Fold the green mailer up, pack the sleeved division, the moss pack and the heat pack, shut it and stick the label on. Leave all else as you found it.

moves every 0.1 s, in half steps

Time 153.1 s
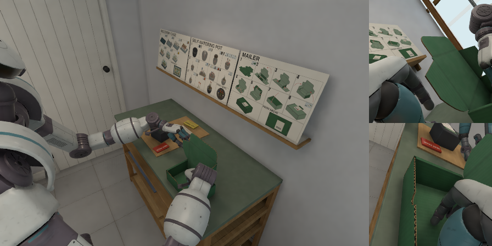C534 R509711416500600500480500598039t522517653i522598654m509555593e470677293 L501688478561572466437569535011t521464653i523420655m508446593e350686473

R499530497499500502500i499505501 L484500480505500508500
L463496457509498515500
L450494444512494522500
R498530499t500500499i499506500 L451494443513490525500
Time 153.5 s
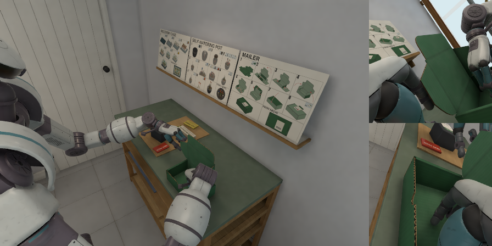C534 R509710416499600501479499598039t521517653i521598655m509555593e469677293 L494687471554579471431562537011t521464653i523420655m508446593e342684476

L462496437511484524500
L474496433509476520500
Rt501500500 L491498432506468513500
Rt501500501 L505498437502464504500
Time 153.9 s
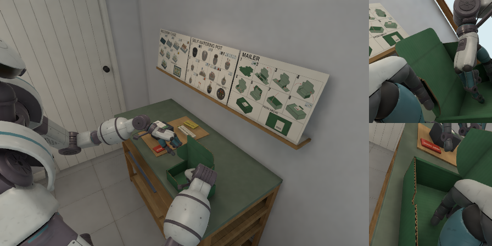C534 R509711416500600501480499598039t521517652i521598654m509555593e469677292 L487686459546587485417549528011t521464653i523420655m508446593e335685475

Ri500507501 L517502444499464497500i500499500
L525502454500462493500
L529504462500464488500
L533508467501464484500
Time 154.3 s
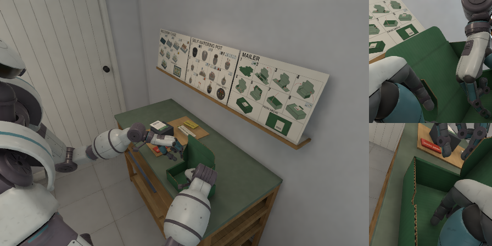C534 R509710416499600501479499598039t521517653i521598655m509555593e469677292 L491686449552585496415552506010t521464653i523421655m508446593e337697452

L540510476501466479500e514542364
L542512482502470478500i499498501e510528388
Ri500507500 L547512490503478476500e512516427
Rt501498501 L549512498503484476500i499497500e514508452
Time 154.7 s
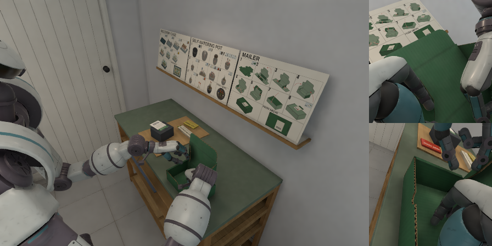C534 R509710416499600501479499598038t521518653i521599655m509555593e469677292 L499686446564576508424564490011t521464653i523420655m508446593e339703430

L543512504504492483500e515504476
L533508504502496489500e515500491
Ri499507500 L518506505e509500497
Rt500497500i499508500 L509506504e504500498
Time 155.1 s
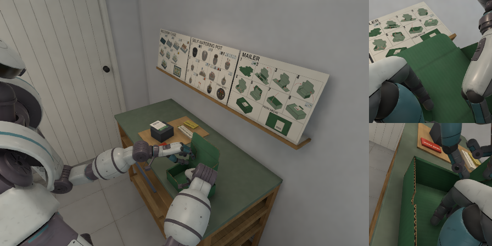C534 R509710416500600501479499598038t522518654i522599655m509555593e469677293 L505687446570570512431571488011t521464653i523420654m508446593e342704428

Li499497501e501500498
hold
Rt501500500i499502500 L502502501500500504500t500503500i499495501
Rt500504500i500496500 L486494489496502517500t500506500i499491500e499494535
